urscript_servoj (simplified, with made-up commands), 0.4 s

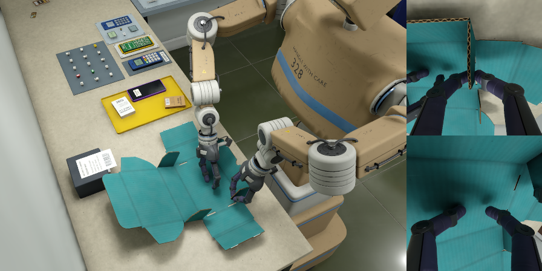R joints 88 5 -113 80 -41 -2 73, 429 17 26, 13 42 -90, -7 91 41, 28, tips 0 -20 145, 0 24 147. L joints 99 12 -117 113 -62 -23 98, 392 115 56, 34 -8 -94, 2 100 -8, 0, tips 0 7 146, 0 -9 147. Torso joints 497. Base. Camera 747 568 1053, -29 -56 -78, -90 44 2
right: servoj([1.5282, 0.0895, -1.9669, 1.4006, -0.7122, -0.0263, 1.2796])
right: rq_move(198)
right: set_thumb([0.000, -0.020, 0.145])
right: set_index([0.000, 0.024, 0.147])
left: servoj([1.7317, 0.2050, -2.0457, 1.9676, -1.0742, -0.4006, 1.7071])
left: rq_move(255)
left: set_thumb([0.000, 0.007, 0.146])
left: set_index([0.000, -0.009, 0.147])
set_torso([0.497])
set_base([0.000, 0.000, 0.0000])

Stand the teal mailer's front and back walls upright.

right: servoj([1.5136, 0.0861, -1.9720, 1.3875, -0.6999, -0.0256, 1.2705])
right: rq_move(174)
right: set_thumb([0.000, -0.033, 0.148])
left: servoj([1.7319, 0.2058, -2.0453, 1.9654, -1.0736, -0.3977, 1.7048])
left: rq_move(185)
left: set_thumb([0.000, 0.026, 0.146])
left: set_index([0.000, -0.026, 0.146])
set_base([0.000, 0.000, 0.0001])
